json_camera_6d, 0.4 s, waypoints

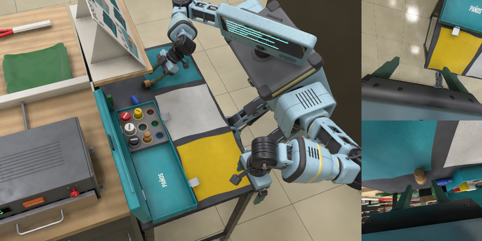R -125 -197 1601, -69 59 41, 40 79 -46, 49. L 218 205 1140, -5 56 83, -35 -79 51, 110. Base. Camera 1278, 5 -56 -83
{"right": {"position": [-0.125, -0.197, 1.601], "rotation": [0.599, 0.152, 0.787, 0.404, 0.790, -0.460], "gripper": 0.049}, "left": {"position": [0.218, 0.205, 1.140], "rotation": [-0.936, 0.267, -0.231, -0.350, -0.786, 0.509], "gripper": 0.110}, "base": [0.000, 0.000, 0.000]}

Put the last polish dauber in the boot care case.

{"right": {"position": [-0.126, -0.194, 1.613], "rotation": [0.626, 0.197, 0.754, 0.367, 0.779, -0.508], "gripper": 0.049}, "left": {"position": [0.218, 0.205, 1.140], "rotation": [-0.936, 0.267, -0.231, -0.350, -0.786, 0.510], "gripper": 0.110}, "base": [0.000, 0.000, 0.000]}
